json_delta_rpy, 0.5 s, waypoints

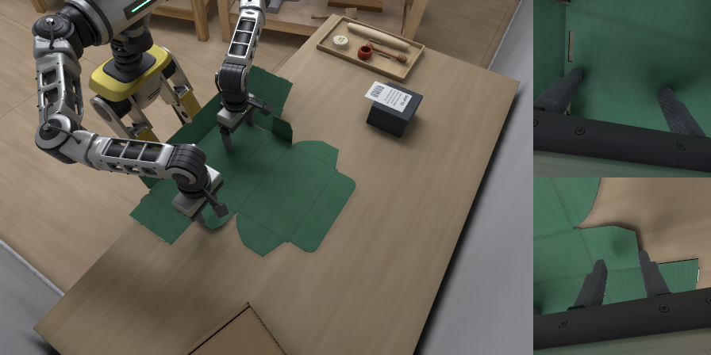R 553 -324 946, 1 5 -100, -1 -100 -5, 40. L 464 -69 915, 1 0 -100, 1 -100 0, 96. Base. Camera 886 -568 1696, -30 45 -84, 84 55 0

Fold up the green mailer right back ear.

{"right": {"position": {"x": 1.2, "y": -1.2, "z": -19.8}, "rotation": {"roll": 17.7, "pitch": 0.0, "yaw": 0.0}}, "left": {"position": {"x": 0.1, "y": 0.2, "z": -11.9}, "rotation": {"roll": 0.0, "pitch": 0.2, "yaw": 0.0}}, "base": {"forward": -0.1, "left": -0.1, "turn_left": 0.0}}
